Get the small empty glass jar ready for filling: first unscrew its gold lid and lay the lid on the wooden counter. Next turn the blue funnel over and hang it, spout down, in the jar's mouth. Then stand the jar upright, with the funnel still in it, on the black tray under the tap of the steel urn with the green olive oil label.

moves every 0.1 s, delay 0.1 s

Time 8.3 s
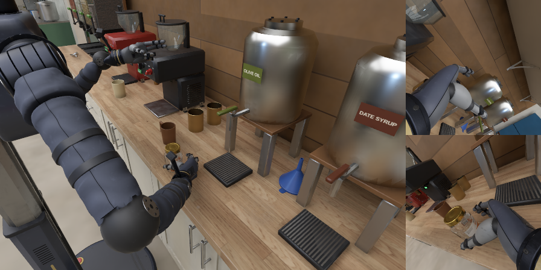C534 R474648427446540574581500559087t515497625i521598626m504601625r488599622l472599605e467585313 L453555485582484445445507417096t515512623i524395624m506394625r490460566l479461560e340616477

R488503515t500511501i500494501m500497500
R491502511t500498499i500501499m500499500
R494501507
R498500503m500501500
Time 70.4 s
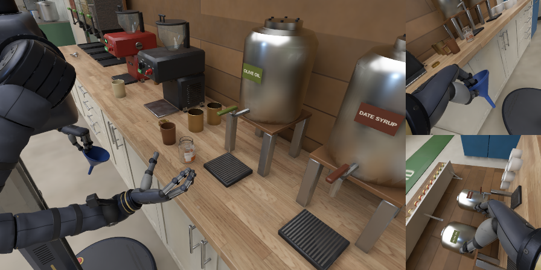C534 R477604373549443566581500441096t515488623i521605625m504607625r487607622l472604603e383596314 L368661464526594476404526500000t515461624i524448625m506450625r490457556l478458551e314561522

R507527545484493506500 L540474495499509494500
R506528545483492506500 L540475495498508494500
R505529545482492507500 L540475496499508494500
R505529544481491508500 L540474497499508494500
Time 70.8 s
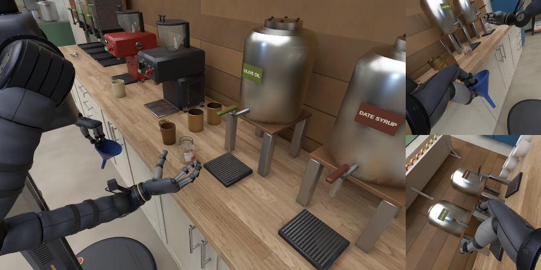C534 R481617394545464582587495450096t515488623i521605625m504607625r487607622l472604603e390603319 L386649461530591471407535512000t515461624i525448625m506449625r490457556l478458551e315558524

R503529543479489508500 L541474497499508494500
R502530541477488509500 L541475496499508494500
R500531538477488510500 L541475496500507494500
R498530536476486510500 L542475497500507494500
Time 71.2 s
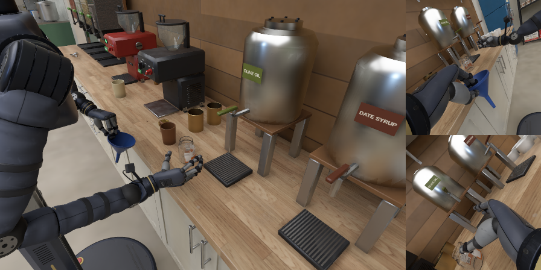C534 R482631414534496594594493466096t515488623i521605625m504607625r487607622l472604603e393608324 L404638459534588466412543523000t515461624i525448625m506449625r490457556l478458551e320559526

R497527531478487509500 L541475498500507494500e526504509
R498520521483490507500 L540476498500506494500t506468484i495514494
R498513512489493505500 L539477498500506495500
R499506504495497502500 L538478498500506495500
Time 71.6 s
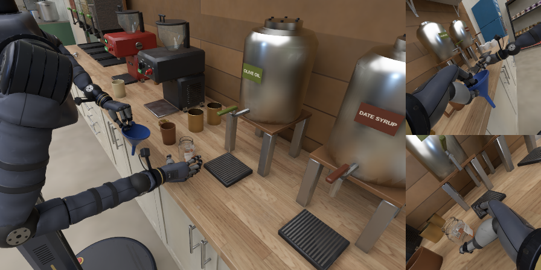C534 R481644427514528595599498485096t515488623i521605625m504607625r487607622l472604603e394612333 L422627458538584462419550531000t515461624i524448625m506450625r490457556l478458551e331562529

L538477498500506494500t506469484i496517492m498516490
L539478498500505494500
L539478499500505494500i495516493
L540477499500505494500i493508496m497518488
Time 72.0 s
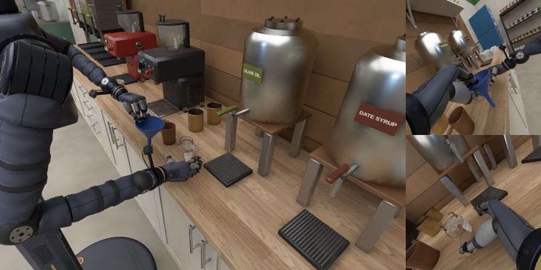C534 R481646428511533594599499488096t515488623i521605625m504607625r487607622l472604603e394613334 L439618457540581458427556538000t516462624i528450624m507449625r490457556l478458551e342565530

L539478499500505495500t506467483i494510495
L540478500501505494500t506468484i497516493m498517490
L539478500501505494500i496517492m498516491
L538479499500505495500i494515493
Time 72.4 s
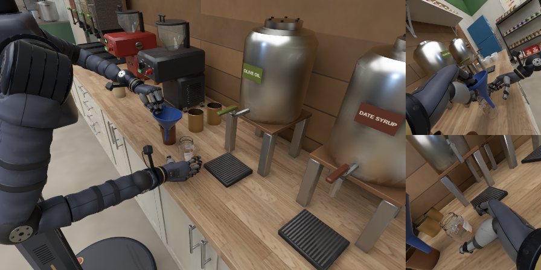C534 R481646429511533594599499488096t515488623i521605625m504607625r487607622l472604603e394613334 L457608456544578455435562544000t516461624i526448625m506450625r490457556l478458551e354572529

L534481500500504495500i493509495m499517489
L525486500500503496500i494511495
L515491500i496516493m499516490
L506496500500500499500
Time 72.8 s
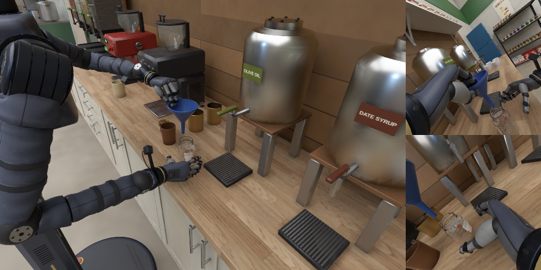C534 R481646428511533594599500488096t515488623i521605625m504607625r487607622l472604603e394613334 L471600455546575452442566549000t516461624i523447625m505450625r490457556l478458551e366577526

Li496517492m499515491
hold
hold
Lm498516490
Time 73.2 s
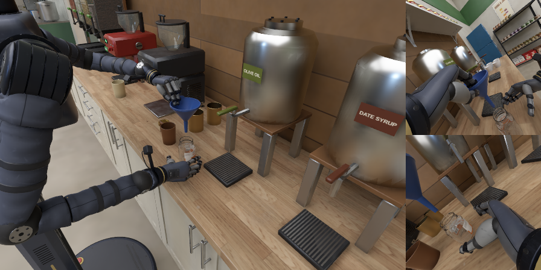C534 R480646428511533594599499488096t515488623i521605625m504607625r487607622l472604603e394613334 L473599455546575452443566549000t516461624i524448625m507450625r490457556l478458551e367577525

hold
hold
hold
hold
hold
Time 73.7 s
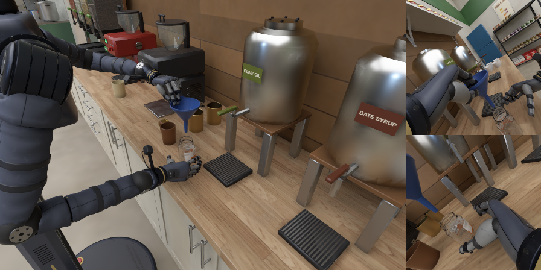C534 R481646428511533594599499488096t515488623i521605625m504607625r487607622l472604603e394613334 L473599455546575452443566549000t516461624i524448625m506450625r490457556l478458551e367577525

hold
hold
hold
hold
hold
hold
hold
hold
hold
Lm499515491
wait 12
R500501505 L500504500
R501503510 L499509500
R502505517500501500500 L499515499501500499500
R503506523 L499520499
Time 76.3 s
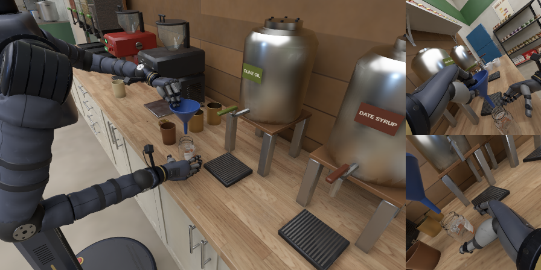C534 R481647431512533594599499488096t515488623i521605625m504607625r487607622l472604603e394613336 L473601455546575452443566549000t516461624i524448625m506450625r490457556l478458551e367578525

R503506527500501500500 L499525499
R503506527 L500526500
R502504524 L500526500
R502502519 L500526500
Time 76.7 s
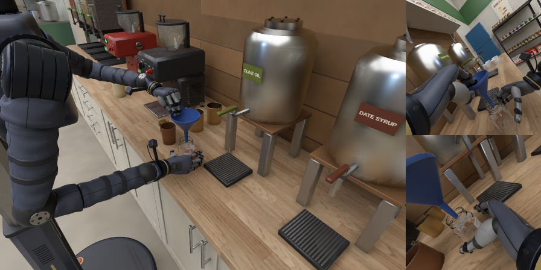C534 R483649443513532594599499487096t515488623i521605625m504607625r487607622l472604603e394617348 L473612455547575453444566549000t516461624i524448625m506450625r490457556l478458551e365585521

R502501513e502502512 L500524500
R501501508e502502507 L500521499
Re501501503 L500516499
R500500501 L500511500t505468484i495517491m499514491
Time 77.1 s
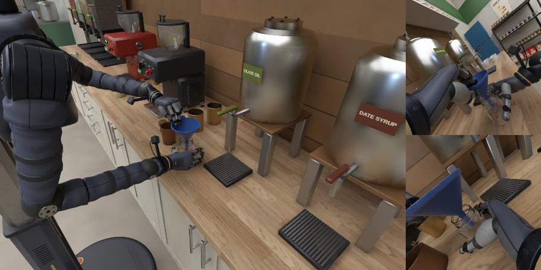C534 R483650448513532594599499487096t515488623i521605625m504607625r487607622l472604603e395618354 L473622455547575453444566549000t516461624i524448625m506450625r490457556l478458551e364592515

L500507500
L500505500
L500502500
hold
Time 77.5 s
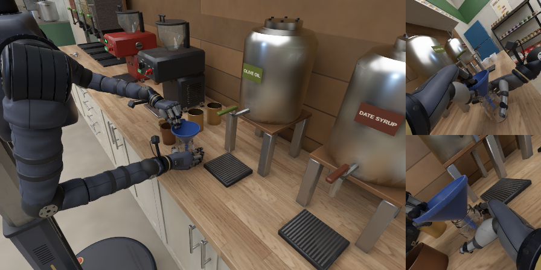C534 R483650448513533594599499487096t515488623i521605625m504607625r487607622l472604603e395618355 L473625455547575453444566549000t516461624i524448625m506450625r490457556l478458551e364594513

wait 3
Rt500502501i500499500m500499500r500499500l500499501 Lt505470485i495516492
Rt500512502i500495501m500495500r500495500l500496502 Lt502485494i498508497m499507496
Rt500511502 Lt500501500i499500500m500501500
Rm500495500r500496500l500498501 Lt500501500i499498500m500499500
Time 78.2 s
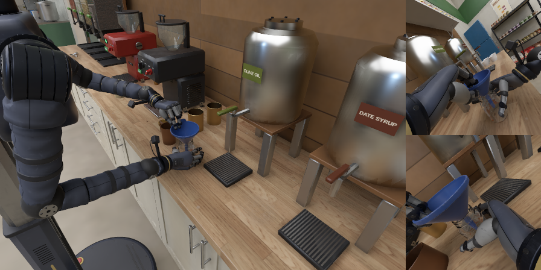C534 R483650448513533594599499487092t515494624i521598626m504604625r487604622l472601604e395618355 L473625455547575453444566549000t515462624i526449625m507449626r490457556l478458551e364594513

Rt500505500m500495500r500496500 Lt500502500i500497500m500498500
Rm500495500r500496500l500501500 Lt500503500i500496500m500496500
Rt500504500m500495500r500496500l500503498 Lt500508500i500491500m500488499r500502502l500501502
Rt500504500m500495500r500496500 Lt500511500i500487500m500486500r500501504l500501503
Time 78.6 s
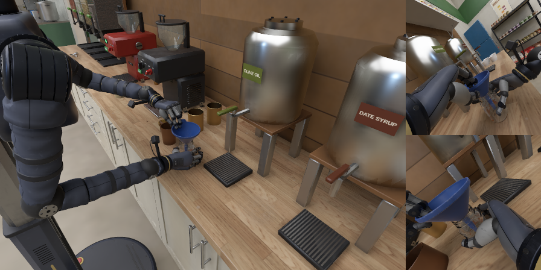C534 R483650448513533594599499487080t515502625i521595627m504598625r487598622l472601604e395618355 L473625455547575453444566549005t515465624i525444625m507446626r490457556l478458551e364594513

Rt500504500i500508498m500495500r500496500 Lt500507500i499490500r500502507l501502506
Rt500504500m500495500r500496500 Ll500501504
Rt500499500m500495500r500496500 Lr500501503
Rm500495500r500496500 Lr500500502l500500502
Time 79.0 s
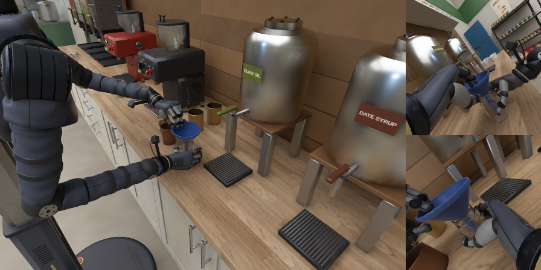C534 R483650448513533594599499487077t515505625i521602625m504592625r488594622l473600605e395618355 L473625455547575453444566549026t515474624i524433625m507433626r490459562l478460556e364594513

Rm500495500r500496500 Lr500500502
Rm500495500r500496500 Lr500500502
Rm500495500r500496500 Lr500500502l501500501
Rm499500500r500501500l499499501 Ll501500501
Rt500510500i500496501m500498499l499498501
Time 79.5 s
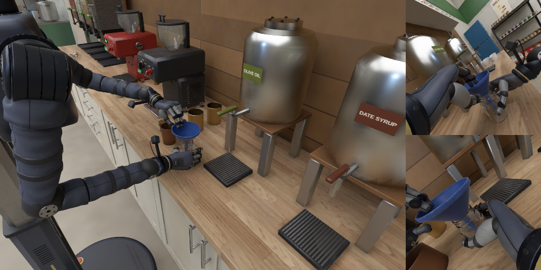C534 R483650448513533594599499487076t515503625i521603625m504585625r488588622l473600605e395618355 L473625455547575453444566549026t515474624i524433625m507433626r490459565l478460558e364594513

Rt501521499i500490502m500496499 Lr500501501l500501501
Rt501530497i500485503m500493499
Rt501525497m500490499l500502499
Rt500524496i500489501m501481498r500495500
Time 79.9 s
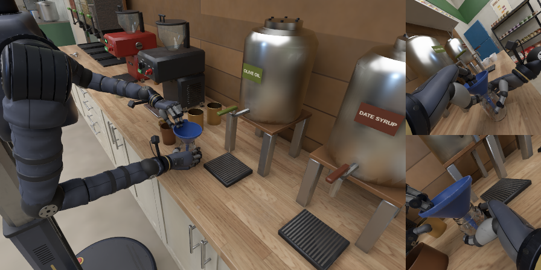C534 R483650448513533594599499487065t516512625i521593627m504589625r488591622l472598606e395618355 L473625455547575453444566549026t515474624i524433625m507433626r490460566l478461559e364594513

Rt500524496r500496500l500502499
Rt500525495i500491500l500502499
Rt500527495i500495500r500497500 L499499501
L498497502
L495493504
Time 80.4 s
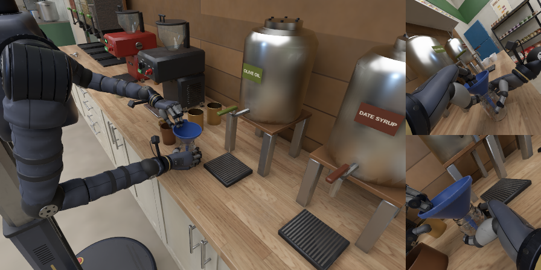C534 R483650448513533594599499487062t516511624i521588627m504587625r488589622l472601604e395618354 L472625455547575453444566549026t515474624i524433625m507433626r490460566l478461559e363594513

L493489506
L490484510
L487480512
L487481512500501500500
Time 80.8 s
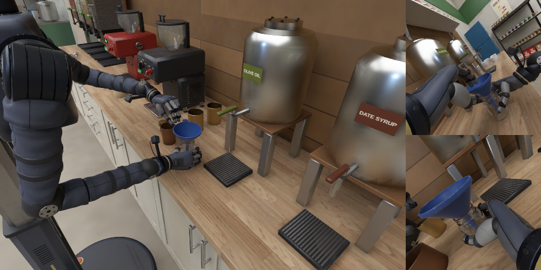C534 R483650448513533594599499487062t516511624i521589627m504587625r488589622l472601604e395618354 L469619459547575453443566549026t515474624i524433625m507433626r490460566l478461559e360591517

L490485509
L495490505
hold
hold
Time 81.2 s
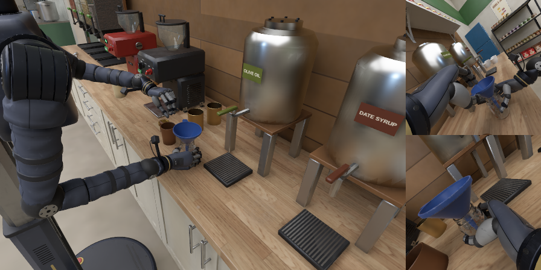C534 R483650448513533594599499487062t516511624i521589627m504587625r488589622l472601604e395618354 L465613462547575453444566550026t515474624i524433625m507433626r490460566l478461559e356586521

L500500500
R500497499
R501493499
R504488498e500500499 L499500501
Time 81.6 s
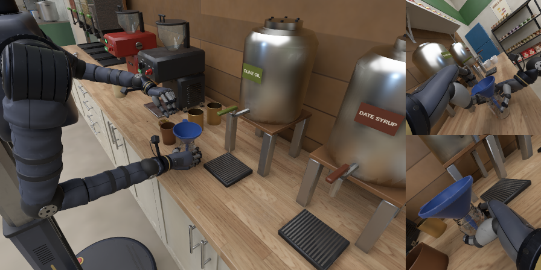C534 R483649448513533594599499487062t516511624i521589627m504587625r487589622l472601604e395618354 L465613462546575453444566550026t515474624i524433625m507433626r490460566l478461559e356586521

R508485496500501500500e503500497
R516485492500502500500e508501496
R522488489500503500500e512503495
R527493487500504500500e515504496
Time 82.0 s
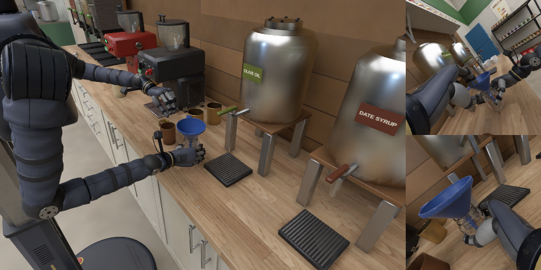C534 R488643446515533593599500485062t516511624i521589627m504587625r487589622l472601604e396618353 L465613463546575453444566550026t515474624i524433625m507433626r490460566l478461559e356586521

R529496486500505500500e515504499
R530498486500505500500e516503500
R529499487500504500500
R528499488500503500500t499526496r501496500l500501499
